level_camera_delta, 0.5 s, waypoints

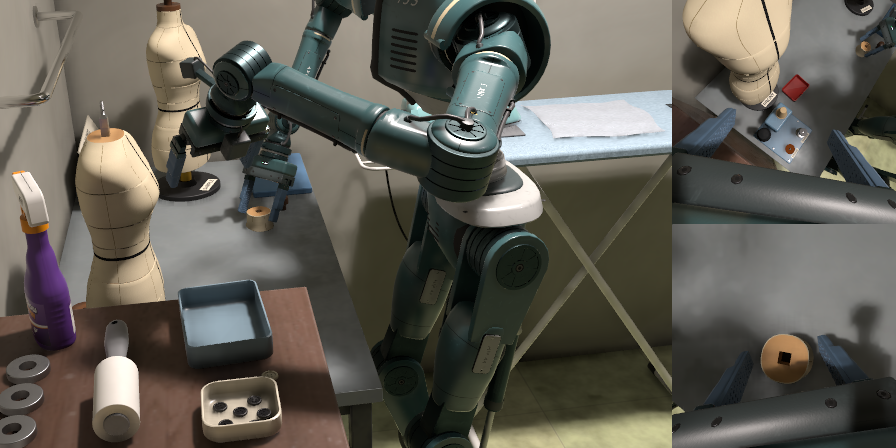R -192 838 1858, -29 87 -40, -81 0 59, 78. L -195 495 1258, -33 82 47, 82 0 57, 110. Base. Camera 872, -1 42 91, 100 3 0

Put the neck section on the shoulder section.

R499505499500500500460 L500500500 B500500500
